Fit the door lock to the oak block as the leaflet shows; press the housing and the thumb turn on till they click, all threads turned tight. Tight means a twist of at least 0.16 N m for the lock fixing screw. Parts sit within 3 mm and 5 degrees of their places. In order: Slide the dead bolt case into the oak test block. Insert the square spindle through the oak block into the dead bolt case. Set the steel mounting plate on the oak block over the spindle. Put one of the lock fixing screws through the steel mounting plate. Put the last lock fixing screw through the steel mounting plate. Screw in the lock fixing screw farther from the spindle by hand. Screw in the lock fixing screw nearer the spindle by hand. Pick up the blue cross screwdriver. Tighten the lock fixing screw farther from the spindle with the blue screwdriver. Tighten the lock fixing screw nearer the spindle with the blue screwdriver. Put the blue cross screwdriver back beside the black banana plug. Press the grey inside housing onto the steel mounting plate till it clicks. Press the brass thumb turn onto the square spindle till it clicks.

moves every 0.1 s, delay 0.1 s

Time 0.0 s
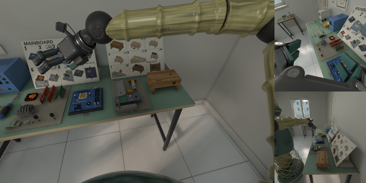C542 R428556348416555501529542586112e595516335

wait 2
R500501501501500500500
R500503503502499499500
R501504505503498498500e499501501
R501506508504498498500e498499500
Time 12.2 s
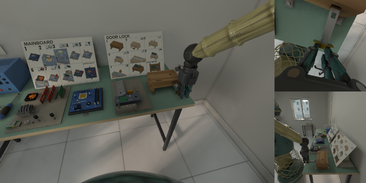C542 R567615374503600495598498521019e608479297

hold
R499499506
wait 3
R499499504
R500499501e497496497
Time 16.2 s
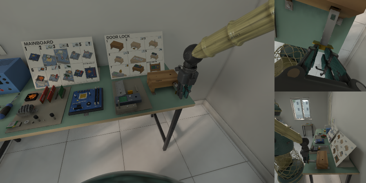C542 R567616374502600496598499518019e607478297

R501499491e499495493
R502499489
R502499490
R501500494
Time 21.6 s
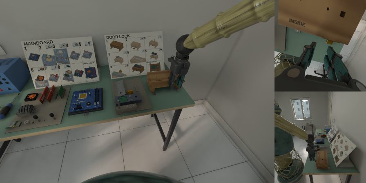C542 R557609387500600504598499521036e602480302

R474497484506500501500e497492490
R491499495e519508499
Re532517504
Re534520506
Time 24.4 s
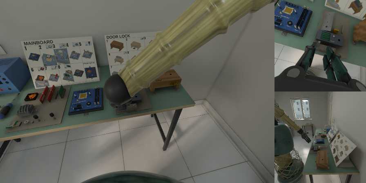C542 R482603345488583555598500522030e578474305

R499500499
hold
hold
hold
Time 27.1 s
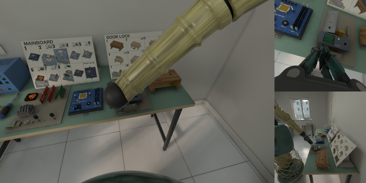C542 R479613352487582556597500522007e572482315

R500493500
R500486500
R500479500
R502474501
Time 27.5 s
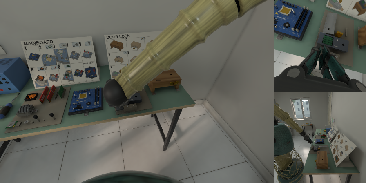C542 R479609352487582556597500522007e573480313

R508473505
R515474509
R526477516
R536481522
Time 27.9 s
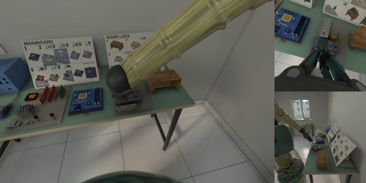C542 R484598355487582556597500522007e581475305

R544485527
R547488529500501500500
R549489530
R548491530
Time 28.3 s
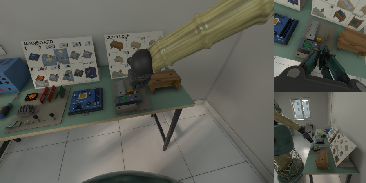C542 R503592367487582556598500522007e600476299

R548492529
R548493529
R547494529501501500500
R547495529
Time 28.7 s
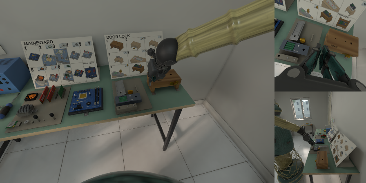C542 R524589379487582556598500522007e619482293

R548496529
R548497529
R546499528
R542501526
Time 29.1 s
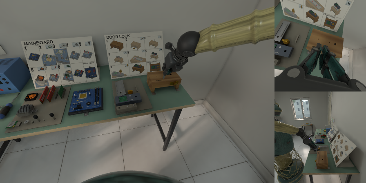C542 R545587392488582556598500521007e633489288

R533503520
R522503514
R511502508501501499500
R504501503
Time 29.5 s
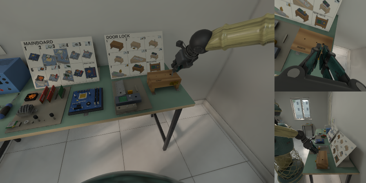C542 R558589400488582556598500521007e640495286

hold
hold
hold
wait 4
R500500502
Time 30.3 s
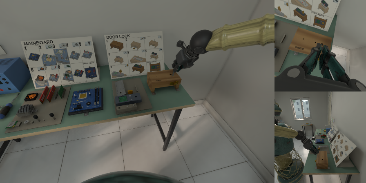C542 R559589400489581557598499520007e640495286

R500500505
R500500512
R500500519
R500501523
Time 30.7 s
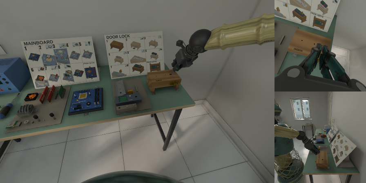C542 R559589404489582557598499520007e640496288

R500502522500500500500
R500503515
R500505508
R500507503
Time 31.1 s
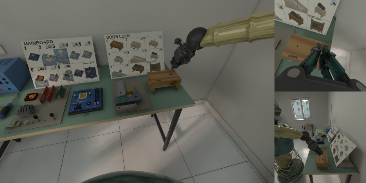C542 R559590411489582556598499520007e637498293

R499508501
R499508500
R500507499
R500504499
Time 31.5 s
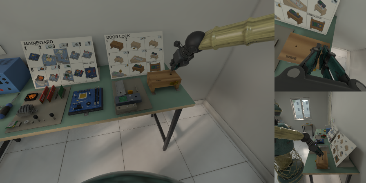C542 R559594412489582557598499520007e637499295

R500502500
hold
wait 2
R500500500
R500502500
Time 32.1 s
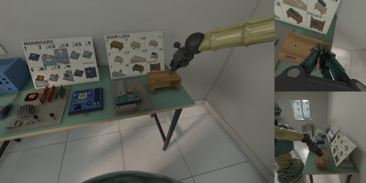C542 R559595412489582557598499520007e637499296

R500506500
R499510499
R499512499
R500513500
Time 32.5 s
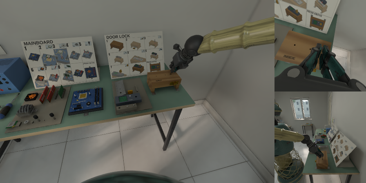C542 R559598412489582557598499520007e636500297

R500512500
R499510500
R499507500
R499505500
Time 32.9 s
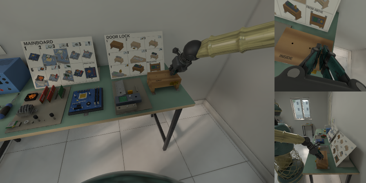C542 R559603412489582557598499520007e636502299

R500503500
R500502500
hold
hold
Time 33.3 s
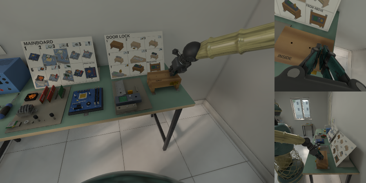C542 R559604412489582557598499520007e636502299

hold
R500500499500500500521
hold
hold
hold
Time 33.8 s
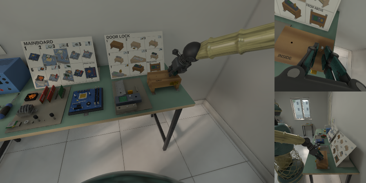C542 R559604412489582557598499520028e636502299

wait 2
R500499500
R500497499
R500492495
R498487492499500500500
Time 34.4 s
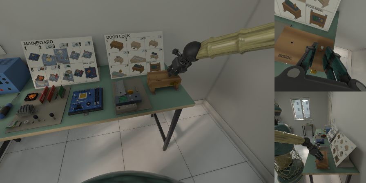C542 R559604411489582557598499520028e636502299

R492482489497500498500
R483480489495500497500
R469484491493501495500
R458490494491501494525
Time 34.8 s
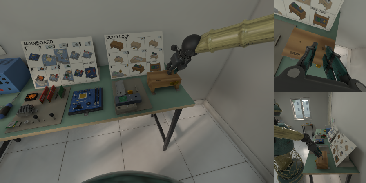C542 R554596407491585552598498520028e634498296

R449497496491501494500
R446503497491501494500
R444505497491501494500
R443507497492501495500
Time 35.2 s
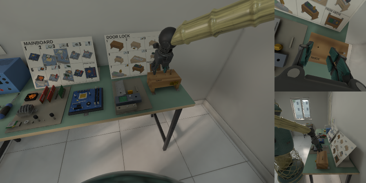C542 R533595405500591541598491519053e615492307

R442510496492501495500
R443511496492501495500
R443513496492501495500
R444513496492501495500
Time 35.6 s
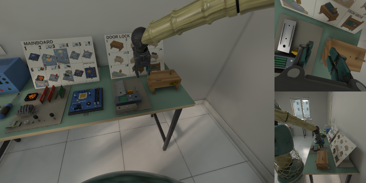C542 R508600404508595529597486519053e592492319

R445515496492501495500
R446517497492501494500
R450520497492501494500e444520520
R455521497492501495500e448522517
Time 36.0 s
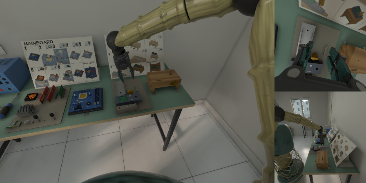C542 R485607402517597517596480519053e568499330

R466518497493501496500e460521513
R477515498495500497500e472519510
R488509499497500498500
R495505499
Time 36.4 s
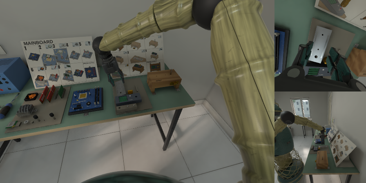C542 R471614402522597507595477520053e550507336

hold
hold
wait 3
R501501500
R501503500
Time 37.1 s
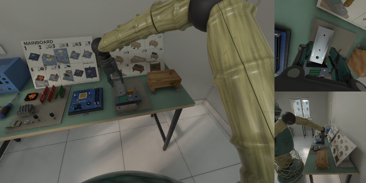C542 R471615401523597507595476520053e548509337

R503509500500500499500
R504514501
R504517501
R504515500499499500500
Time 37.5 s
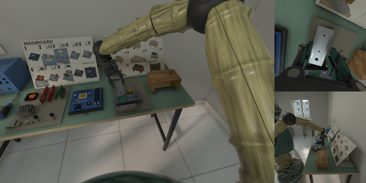C542 R472619402524597507595475520053e548510337

R503512500
R502509500500500500500
R501506500
R501503500
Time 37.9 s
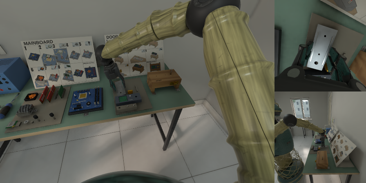C542 R473624402524597506595476521053e549513339

hold
R500500500500500500460
R500500500500500500460
R500500500500500500460
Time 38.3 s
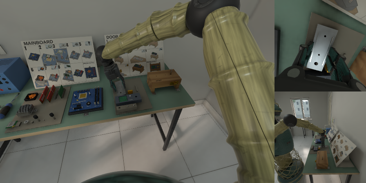C542 R473624402524597506595476521046e549513339

R500500500500500500490
R500500500500500500490
R500500500500500500490
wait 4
R500499500
R500498500
R501493500500499500500
R503487500500496500500
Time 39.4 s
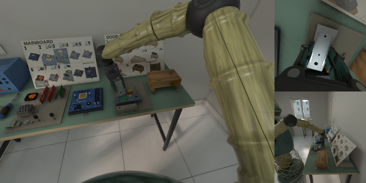C542 R474624402524597506595476521046e549514339

R509478501500490501500
R517470503499485502500
R528465505498479504500
R538465506498475504500
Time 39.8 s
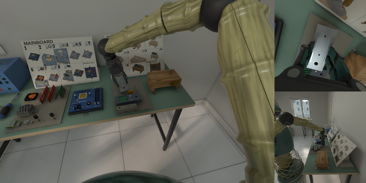C542 R479614403520597509590478538046e556509337

R545466508498474504500
R548469508497474503500
R549473508496474503500
R549477508496474502500e554504488
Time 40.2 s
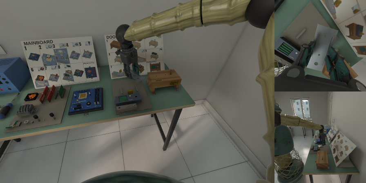C542 R498600406511599512569484570046e581506333

R551479509496474502500e550506487
R551480509496474502500e548511488
R552484509496473501500
R553488509496471501500
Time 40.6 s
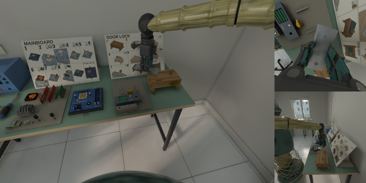C542 R520592410503600509537491592046e604509327

R550494508495470500500
R547500507495470500500
R535505506496475499500
R524507504497481499500
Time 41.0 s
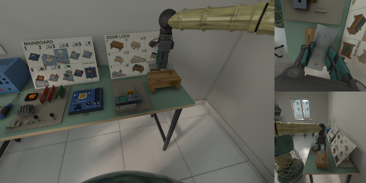C542 R542590413500600503494497600046e620518323

R511506501498488499500
R503503501
R500500500500499500500
hold
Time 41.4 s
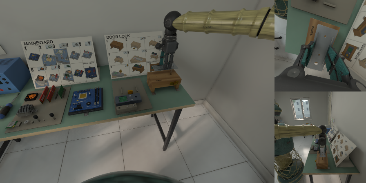C542 R546592414500600500480500598046e624522323

hold
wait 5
R500501500
R500503500499499500500
R500506500
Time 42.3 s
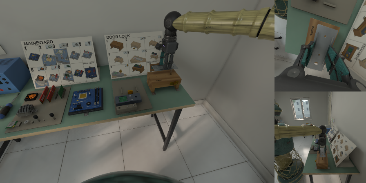C542 R546593414500600500480500598046e624522323

R500507500
R500508500
R500508500
R500507500
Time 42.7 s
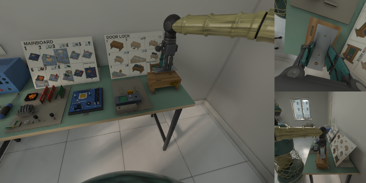C542 R546596414500600499479501598046e624523324

R500504500
hold
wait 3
R500501500
R500504500
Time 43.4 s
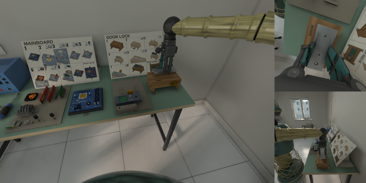C542 R546598414500600499479501598046e624524324

R500509499
R499514499
R499515500
R499513500
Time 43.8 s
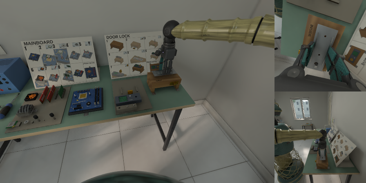C542 R546603414500600499479501598046e625526325

R500507500
R500503500
hold
hold
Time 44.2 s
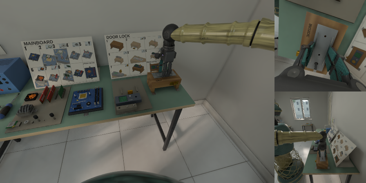C542 R546606414500600499479501598046e625528326

hold
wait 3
R499500499499500499500
R499501499
R499502499498500500500
